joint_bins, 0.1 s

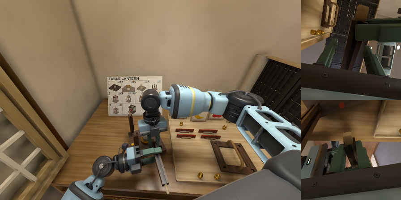R joints 91 33 -86 105 97 -96 76, 377 -128 1017, -24 0 -97, -7 -100 1, 21. L joints 27 10 -43 101 -85 50 23, 333 -131 1009, -8 -100 0, 0 0 100, 52. Torso joints 511. Base. Camera 105 -27 1454, 78 -25 -57, -30 -95 0

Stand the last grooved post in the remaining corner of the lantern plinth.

128 128 128 128 128 128 128 3 128 128 128 128 128 128 128 29 128 128 128 128
